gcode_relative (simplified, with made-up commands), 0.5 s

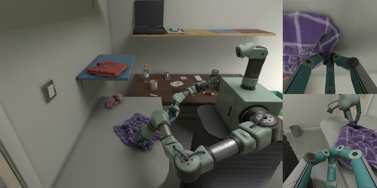R 381 -127 839, 31 92 -24, 80 -39 -45, 0, tips 0 -1 146, 8 3 143, -5 9 147. L 579 54 827, 48 -13 -87, -20 95 -25, 0, tips 0 7 148, 8 -5 148, -6 -2 149. Base. Camera 519 767 1543, 5 -88 -48, -100 -5 -2

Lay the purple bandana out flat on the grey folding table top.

T1 G91 G1 X35.2 Y-0.3 Z-0.1 A0.0 B0.0 C0.0 S27.8
T2 G91 G1 X0.0 Y0.0 Z0.0 A0.0 B0.0 C0.0 S7.3
M100 (base) -35.6 0.0 0.0
